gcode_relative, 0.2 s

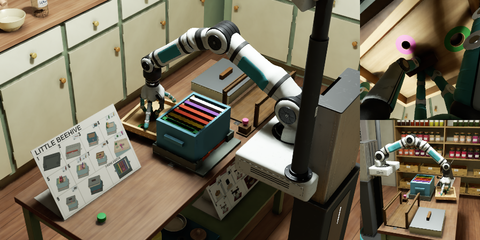R 716 -18 56, 0 0 -100, 99 12 0, 15, tips 0 -12 149, 115 -37 127, 8 15 149, -8 15 149, -111 -36 130. Base. Camera -608 1546 1488, 49 -65 -58, -80 -60 0

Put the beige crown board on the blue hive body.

G91 G1 X-2.6 Y0.5 Z39.9 A0.0 B0.0 C0.0 S0.3
